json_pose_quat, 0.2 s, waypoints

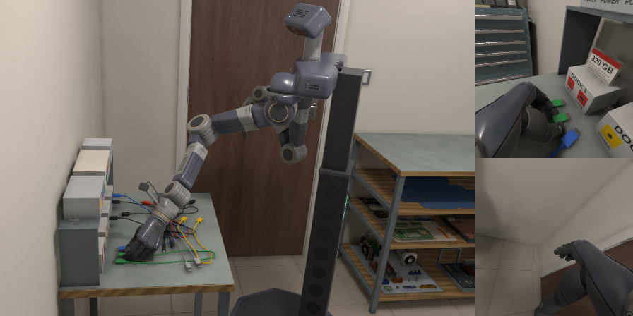R 390 -279 133, 0 0 -100, 100 0 0, 96, tips 15 -12 123, 21 106 124, 4 106 125, -13 107 122, -28 104 102. L 422 641 14, 59 25 -76, 39 -92 0, 5, tips 16 -32 125, 16 -59 125, 7 -44 67, -9 -40 59, -21 -40 54. Base. Camera -224 1760 834, 26 -90 -36, -95 -30 8
{"right": {"position": [0.390, -0.279, 0.133], "rotation": [0.000, -0.707, -0.707, -0.001], "gripper": 0.096, "thumb": [0.015, -0.012, 0.123], "index": [0.021, 0.106, 0.124], "middle": [0.004, 0.106, 0.125], "ring": [-0.013, 0.107, 0.122], "little": [-0.028, 0.104, 0.102]}, "left": {"position": [0.422, 0.641, 0.014], "rotation": [0.068, -0.920, -0.187, -0.337], "gripper": 0.005, "thumb": [0.016, -0.032, 0.125], "index": [0.016, -0.059, 0.125], "middle": [0.007, -0.044, 0.067], "ring": [-0.009, -0.040, 0.059], "little": [-0.021, -0.040, 0.054]}, "base": [0.000, 0.000, 0.000]}

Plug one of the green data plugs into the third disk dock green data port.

{"right": {"position": [0.390, -0.279, 0.134]}, "left": {"position": [0.419, 0.640, 0.024], "rotation": [0.069, -0.920, -0.187, -0.337], "gripper": 0.000, "thumb": [0.017, -0.052, 0.118], "index": [0.018, -0.041, 0.119], "middle": [0.007, -0.044, 0.064], "ring": [-0.010, -0.041, 0.057], "little": [-0.021, -0.041, 0.052]}}
